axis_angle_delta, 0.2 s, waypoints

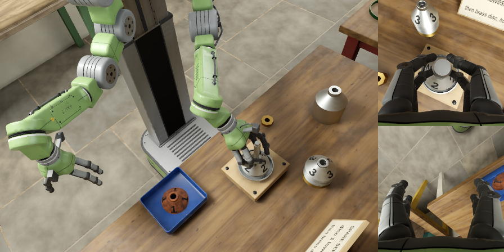R 299 -556 158, 0 0 -100, 59 81 0, 126, tips 18 -74 147, 18 74 147, -18 74 147, -18 -74 147. L 617 -92 102, 59 25 -77, 39 -92 0, 18, tips 19 18 145, 18 -16 145, -18 -21 146, -18 21 146. Base. Camera 889 -472 943, -50 29 -81, 66 74 -14

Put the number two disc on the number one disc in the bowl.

right position: 0.0 0.0 0.0; thumb: 0.0 0.0 0.0; index: 0.0 0.0 0.0; middle: 0.0 0.0 0.0; ring: 0.0 0.0 0.0
left position: 0.1 0.0 0.1; gripper: 2.4; thumb: 0.0 0.5 0.1; index: 0.0 -0.5 0.1; middle: 0.0 0.0 -0.1; ring: 0.0 0.1 -0.1
base: 0.0 0.0 0.0
